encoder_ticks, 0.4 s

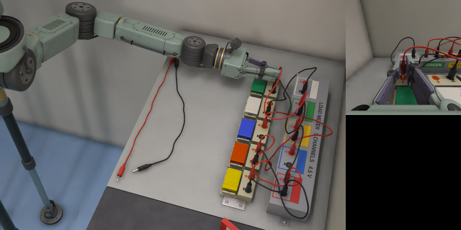R joints -73 71 95 96 8 -5 101, 932 124 71, 95 -32 -7, -32 -95 -1, 12. Torso joints 619. Base. Camera 621 -873 1084, 1 64 -77, 100 -2 -1
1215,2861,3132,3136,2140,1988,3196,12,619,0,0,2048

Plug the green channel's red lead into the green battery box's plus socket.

1216,2853,3134,3130,2144,1991,3199,10,619,0,0,2048
